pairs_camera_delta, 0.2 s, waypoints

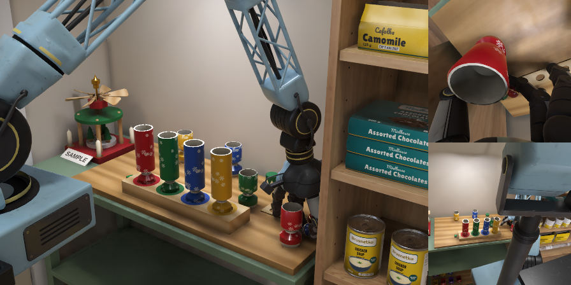R 216 192 1310, 16 89 42, -37 -34 87, 24, tips 0 -27 175, 30 99 174, 0 20 176, -30 95 176. Camera 717, -1 -93 -38

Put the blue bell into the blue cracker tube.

position x=-5 y=-65 z=-25 rotation rx=-0.4 ry=+0.2 rz=-0.3 grip=-14 thumb thumb_x=+0 thumb_y=+6 thumb_z=-1 index index_x=+0 index_y=-6 index_z=+3 middle middle_x=+0 middle_y=-9 middle_z=-3 ring ring_x=+0 ring_y=-1 ring_z=+1
